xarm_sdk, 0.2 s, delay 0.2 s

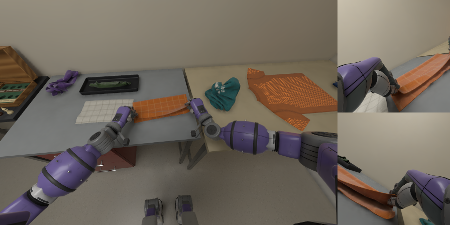R 540 -150 837, 70 21 -68, 67 13 73, 0, tips 18 40 125, 25 50 126, 5 42 122, -10 43 56. L 498 143 839, 53 -31 -79, -80 13 -58, 0, tips 11 -42 124, 21 -45 124, 6 -51 127, -10 -43 55. Base. Head -5 55. Camera 143 -6 1340, 57 -5 -82, -9 -100 0
right.set_servo_cartesian([540.2, -150.4, 837.2, 132.9, -2.7, 104.1])
right.set_gripper_position(0)
right.move_thumb(17.7, 40.4, 125.1)
right.move_index(25.1, 50.0, 125.7)
right.move_middle(5.5, 41.6, 122.4)
right.move_ring(-9.9, 42.8, 55.5)
left.set_servo_cartesian([497.7, 143.5, 838.6, -143.7, -10.2, -106.7])
left.set_gripper_position(0)
left.move_thumb(11.4, -42.1, 124.0)
left.move_index(21.4, -45.4, 124.0)
left.move_middle(5.8, -50.8, 126.8)
left.move_ring(-9.8, -42.9, 55.3)
base.move(0.0, 0.0, 0.0)
head.move(-4.9, 54.9)

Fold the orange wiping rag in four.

right.set_servo_cartesian([539.8, -150.3, 832.7, 132.9, -2.6, 104.2])
right.move_thumb(19.1, 70.9, 110.5)
right.move_index(18.5, 34.1, 118.4)
right.move_middle(3.9, 33.3, 116.7)
left.set_servo_cartesian([497.3, 143.6, 830.4, -145.1, -10.6, -106.4])
left.move_thumb(18.5, -71.2, 110.7)
left.move_index(19.2, -34.2, 118.7)
left.move_middle(4.8, -33.8, 116.9)
left.move_ring(-9.8, -42.1, 56.0)
base.move(0.2, 0.1, 0.0)
